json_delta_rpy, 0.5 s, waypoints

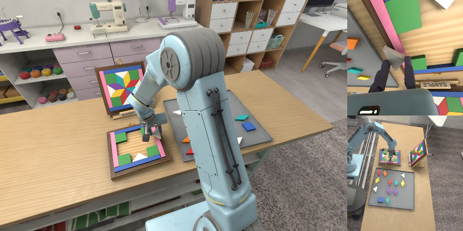R 490 117 937, 0 -11 -99, 4 99 -11, 33. Base. Head -17 45. Camera 18 161 1507, 68 -21 -71, -29 -96 0

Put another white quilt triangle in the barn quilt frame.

{"arm": {"position": {"x": -6.2, "y": 27.9, "z": -10.5}, "rotation": {"roll": -0.4, "pitch": 0.1, "yaw": 4.9}, "grip": 0.32}, "base": {"forward": 0.0, "left": 0.4, "turn_left": 0.0}}
